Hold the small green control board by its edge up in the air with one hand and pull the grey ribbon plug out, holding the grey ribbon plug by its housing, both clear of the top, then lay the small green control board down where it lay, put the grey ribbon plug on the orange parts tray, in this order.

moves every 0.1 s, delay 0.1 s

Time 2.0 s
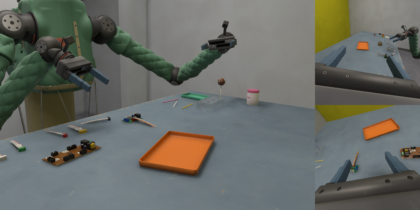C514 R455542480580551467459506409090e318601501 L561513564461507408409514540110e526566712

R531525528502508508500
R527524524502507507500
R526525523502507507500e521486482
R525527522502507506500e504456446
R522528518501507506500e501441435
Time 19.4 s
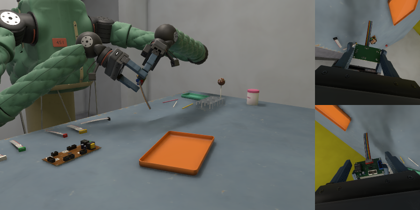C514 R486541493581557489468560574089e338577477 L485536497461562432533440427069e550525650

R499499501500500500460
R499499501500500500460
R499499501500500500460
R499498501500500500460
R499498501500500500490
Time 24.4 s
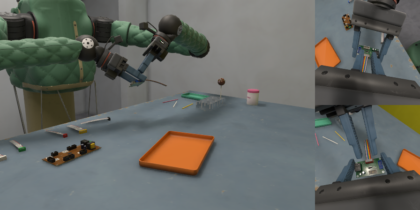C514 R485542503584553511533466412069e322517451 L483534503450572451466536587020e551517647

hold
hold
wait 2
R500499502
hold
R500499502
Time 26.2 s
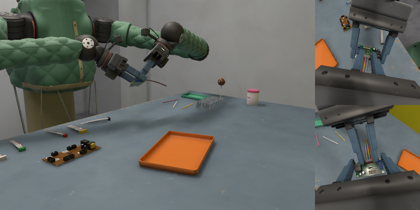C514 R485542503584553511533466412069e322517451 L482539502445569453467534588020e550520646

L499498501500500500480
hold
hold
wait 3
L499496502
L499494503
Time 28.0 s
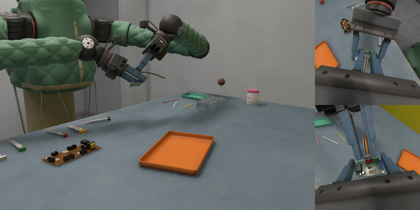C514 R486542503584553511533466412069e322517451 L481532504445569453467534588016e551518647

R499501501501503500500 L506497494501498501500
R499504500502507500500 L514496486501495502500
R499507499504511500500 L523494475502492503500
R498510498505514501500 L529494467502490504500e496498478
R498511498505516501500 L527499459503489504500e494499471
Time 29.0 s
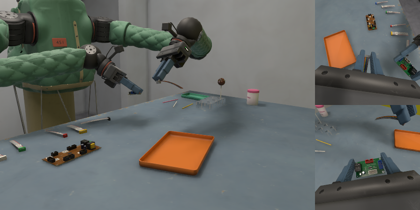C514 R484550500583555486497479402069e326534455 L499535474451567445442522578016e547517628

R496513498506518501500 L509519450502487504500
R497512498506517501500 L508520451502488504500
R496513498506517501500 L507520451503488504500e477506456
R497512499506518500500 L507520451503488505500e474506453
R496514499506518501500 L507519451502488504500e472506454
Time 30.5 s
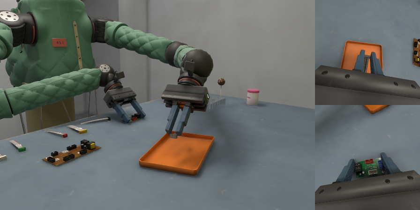C514 R480574497559564452437500422069e339557464 L509559417468567433410501544016e520522581

hold
hold
L500498502
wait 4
L500497502
hold
hold
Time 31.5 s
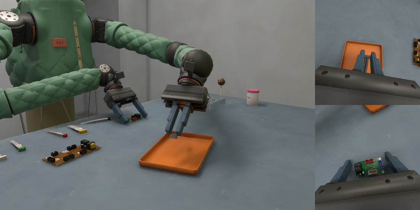C514 R480574497559564452437500422090e339557464 L509559417468567433410501544016e520522581

L500498502
hold
R500498501 L500499502
R500490501 L500503501
R499480501 L500508501
R495469505500498500500 L499514502500500501500e490510492
R489464509500496500500 L500517502
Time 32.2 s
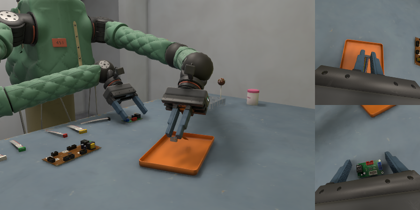C514 R480569497559564452437500422090e340556463 L509562417468567434410500544016e520523581

R481464514499493500500 L500517502
R475467518499491499500 L499516502
R472471520500491499500e475483492 L499512502
R473474520500491499500 L500507501
R478479517500492500500 L501503501
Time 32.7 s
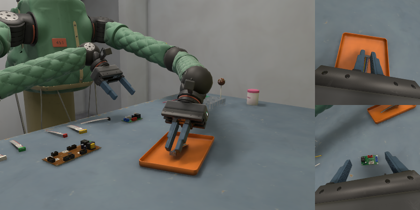C514 R468553505566563460448500414090e333547459 L509570417467567434410500544016e518527581

R484486512500494500500 L500502502
R492492507
hold
hold
hold
hold
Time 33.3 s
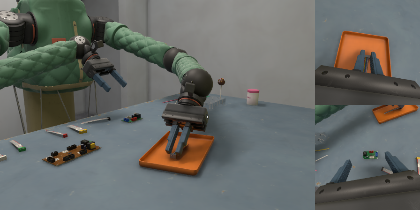C514 R463548509569563465454500411090e326543458 L509572417467567434410500544016e518528580

hold
L500498501499500500524
hold
hold
hold
L500492502
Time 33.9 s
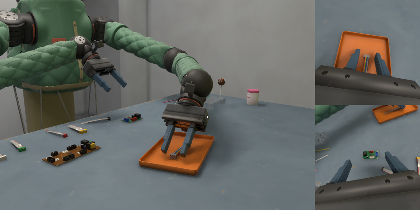C514 R463548509569563465454500411090e326543458 L509572417467567433410500544040e518529580

L500484502
L498474505
L496465510e506485503
L494462519499500500500
L491463528498500501500
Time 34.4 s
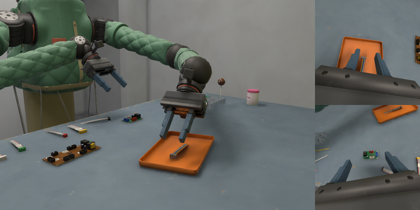C514 R463548509569563465454500411090e326543458 L508561419467566433410500544040e521524583

L489470533
L488472533498500501500
L489476530498500501500
L492482523498501502500e510498516
L494488515e504500507
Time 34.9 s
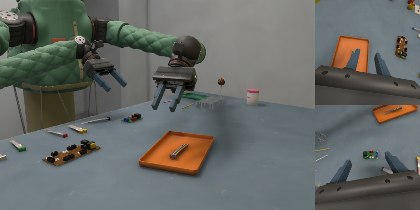C514 R463548509569563465454500411090e326543458 L502547434467564430410500544040e533519597

L497493507
R499499501 L499498503500500500500
hold
hold
hold
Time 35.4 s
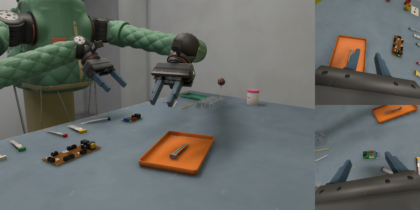C514 R463548509569563465454500411090e326543458 L501545436466563430410500544040e535518601

hold
R500498502
hold
hold
hold
hold
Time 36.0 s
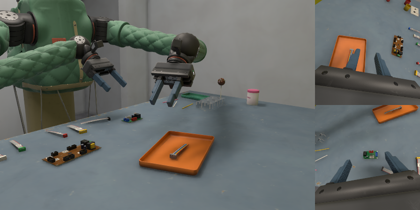C514 R463548509569563465454500411090e326543458 L501545436466563430410500544040e535518601

hold
hold
hold
hold
hold
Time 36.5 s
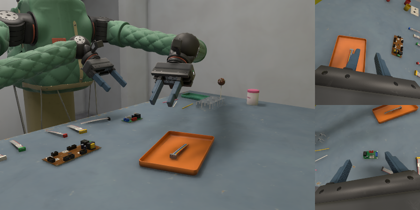C514 R463548509569563465454500411090e326543458 L501545436466563430410500544040e535518601

done
